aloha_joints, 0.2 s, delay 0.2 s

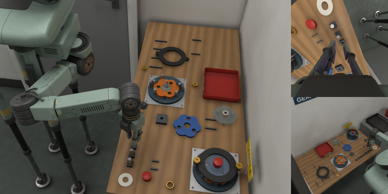R joints 106 102 -74 116 -71 98 -47, 517 -292 115, 0 1 -100, -88 48 0, 24. Torso joints 593. Base. Camera 666 -957 1140, -10 65 -76, 99 15 0
[1.845, 1.784, -1.291, 2.030, -1.244, 1.714, -0.829, 0.20, 0.593, 0.000, 0.000, 0.000]

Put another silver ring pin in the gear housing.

[1.876, 1.774, -1.372, 2.038, -1.299, 1.648, -0.928, 0.20, 0.592, 0.000, 0.000, 0.000]
